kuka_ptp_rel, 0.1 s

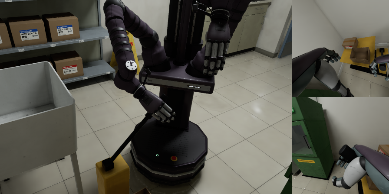R joints 13 41 24 95 39 37 -54, 569 13 398, -35 60 -72, 78 61 13, 38, tips 15 13 140, 21 64 141, 4 66 141, -12 67 136, -27 70 121. L joints -31 8 -3 101 -42 51 42, 588 128 660, 0 0 -100, -100 0 0, 114, tips 15 24 137, 21 -109 141, 4 -109 141, -13 -110 136, -28 -111 118. Torso joints 478. Camera 1404 66 1011, -82 -16 -54, -22 97 4

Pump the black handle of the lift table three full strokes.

R: PTP_REL {A1 0.03, A2 1.29, A3 1.05, A4 2.60, A5 0.26, A6 -6.11, A7 -4.23}
R: GRIP(28.6)
R: SET_thumb({thumb_x 0.0, thumb_y 2.3, thumb_z 0.0})
R: SET_index({index_x 0.0, index_y -2.1, index_z 0.0})
R: SET_middle({middle_x 0.0, middle_y -1.8, middle_z 0.0})
R: SET_ring({ring_x 0.0, ring_y -1.8, ring_z 0.0})
R: SET_little({little_x 0.0, little_y -1.7, little_z 0.0})
